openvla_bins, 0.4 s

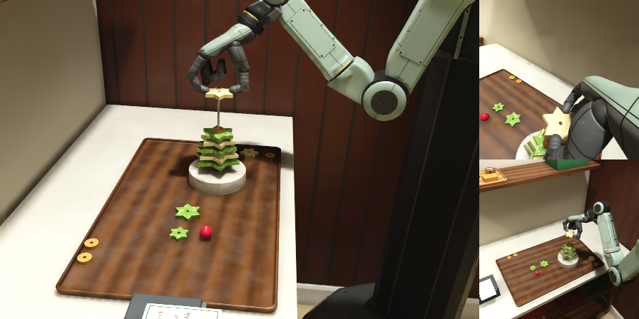R -46 -144 1102, -1 98 20, -100 1 -8, 27, tips 23 25 129, 22 88 130, 8 55 75, -13 51 67. Base. Camera 624, 4 -88 -47

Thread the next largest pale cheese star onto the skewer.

127 143 136 128 128 128 25 128 128 128 128 128 128 128 128 128 128 128 128 128 128 128
